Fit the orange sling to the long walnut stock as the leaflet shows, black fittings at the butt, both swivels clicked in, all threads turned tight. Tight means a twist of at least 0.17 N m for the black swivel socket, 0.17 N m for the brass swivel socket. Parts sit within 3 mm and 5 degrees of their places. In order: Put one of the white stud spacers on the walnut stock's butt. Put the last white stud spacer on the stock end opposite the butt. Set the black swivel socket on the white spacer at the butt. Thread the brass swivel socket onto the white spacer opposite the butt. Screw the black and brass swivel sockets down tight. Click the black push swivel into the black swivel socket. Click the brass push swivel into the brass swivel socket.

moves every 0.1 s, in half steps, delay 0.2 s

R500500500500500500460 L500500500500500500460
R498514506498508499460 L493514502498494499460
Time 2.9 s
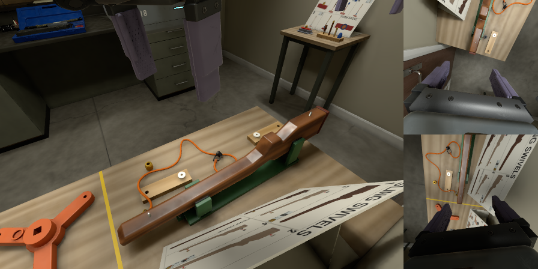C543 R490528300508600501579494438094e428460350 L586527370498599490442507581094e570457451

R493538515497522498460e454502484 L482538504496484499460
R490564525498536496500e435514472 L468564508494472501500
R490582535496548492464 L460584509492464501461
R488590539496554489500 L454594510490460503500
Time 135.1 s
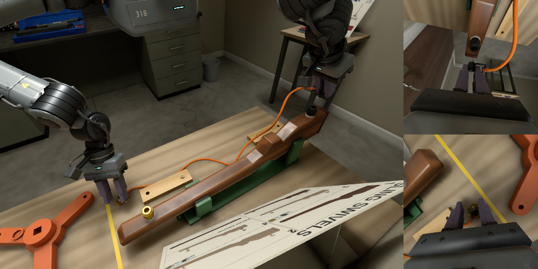C543 R434623313511591460401510496036e360521343 L582574367543587525449500586015e551474413

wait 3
R500498503500486503488e496494502
R499498504499468507500
R496496505498454509500
R497496508499444512500
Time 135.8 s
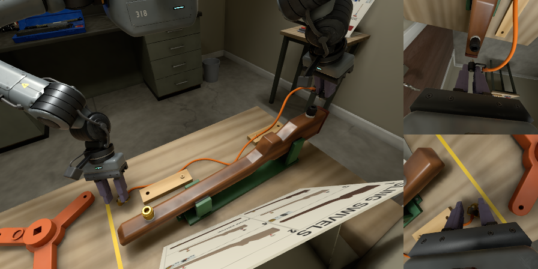C543 R434623313512591461401509488036e359520343 L582574367543587525449500586015e551474413

R498494509496440512500
R499494507493438512500e481484511
R497494508491438511500
R497494508493438509500
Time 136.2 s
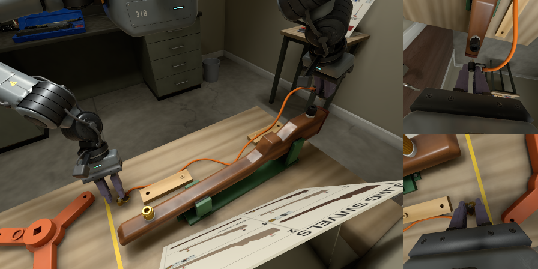C543 R433622315520592466415499448024e354518346 L582574367543587525449500586015e551474413

R495496509493438509500
R499494507489442507500
R499494504491454505500
R499496504493466505500
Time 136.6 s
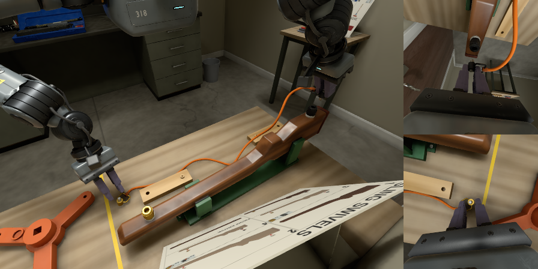C543 R432621316528592471448489415024e349516350 L582574367543587525449500586015e551474413

R500498503496482502500
hold
R499502502
hold
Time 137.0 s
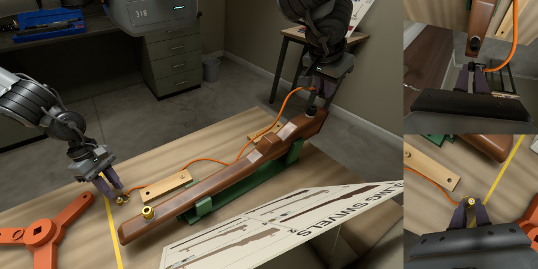C543 R432620317532591473468484407024e348516351 L582574367543587525449500586015e551474413

R500502500
R504510495
R506520492499498502500
R508524493
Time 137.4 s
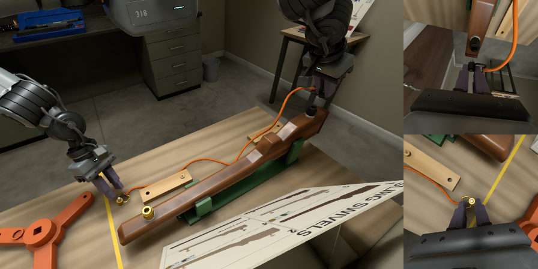C543 R432620317532591473467484407024e348516351 L582574367543587525449500586015e551474413

R508522493
R507520495
R505520494
R507520495
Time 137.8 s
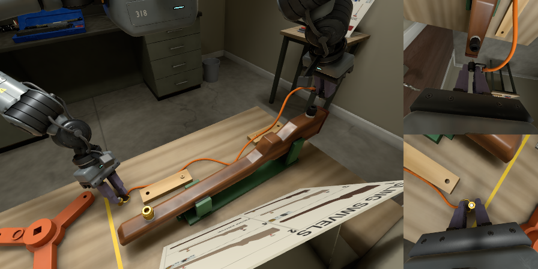C543 R434626315531591473468483407024e352518348 L582574367543587525449500586015e551474413

R507518495
hold
R501502498
hold
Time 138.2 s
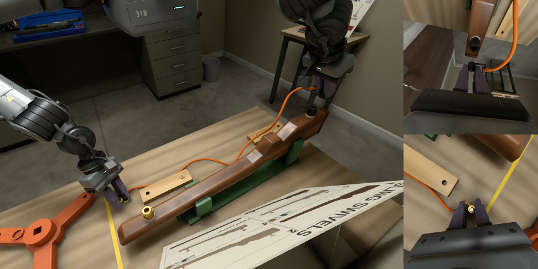C543 R435630314531591473468483407024e354520346 L582574367543587525449500586015e551474413

hold
R500500500502500501477
hold
hold
hold
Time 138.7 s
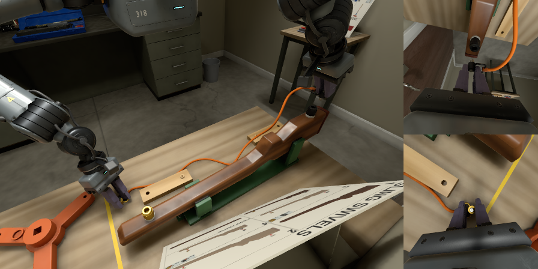C543 R435630314531591474468484407024e355520346 L582574367543587525449500586015e551474413

hold
hold
hold
hold
